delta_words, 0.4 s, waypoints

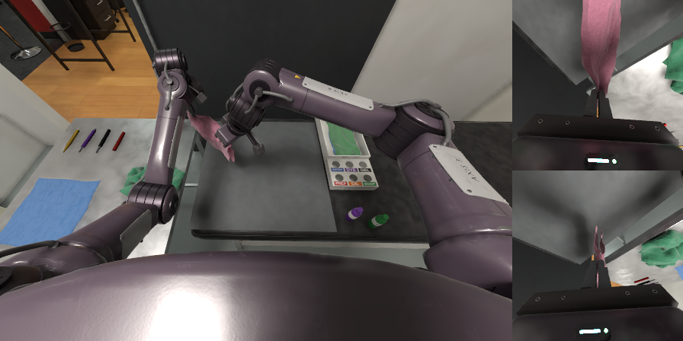R -89 466 406, -34 88 34, -70 1 -72, 3. L -231 466 538, -5 97 24, -69 14 -71, 3. Base. Camera 724, 0 85 52, 100 0 0

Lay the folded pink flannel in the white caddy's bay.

R left 83 up 30 away 57 tipnear 1 cw 26 tipleft 10 open 2 L left 10 up 31 away 109 tipaway 1 cw 26 tipleft 5 open 2 B500500500
